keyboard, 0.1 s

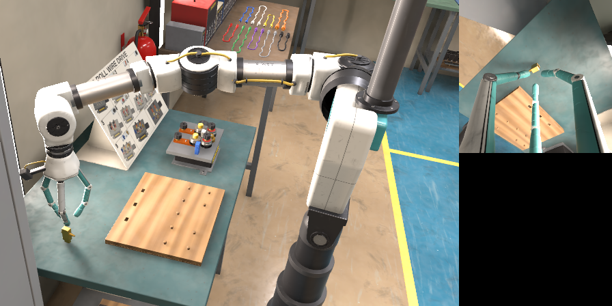R -312 831 838, 1 100 -1, -17 1 98, 29, tips 0 -21 199, 18 11 199, -18 10 199. Camera 918, 7 57 82, 99 -12 0

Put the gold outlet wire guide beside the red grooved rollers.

> a1 f2 s1
